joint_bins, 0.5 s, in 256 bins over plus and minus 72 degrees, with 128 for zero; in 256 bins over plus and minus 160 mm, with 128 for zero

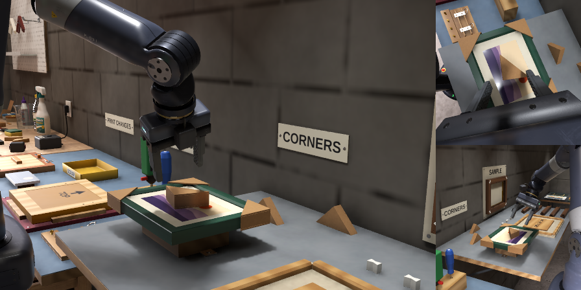R joints 49 25 90 30 76 35, 394 -224 1125, 27 41 -87, 96 -13 24, 71. Torso joints 592. Base. Camera -21 -954 1323, 56 81 -19, 82 -57 0

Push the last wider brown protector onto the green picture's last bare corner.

107 120 127 100 117 203 255 128 128 128 128
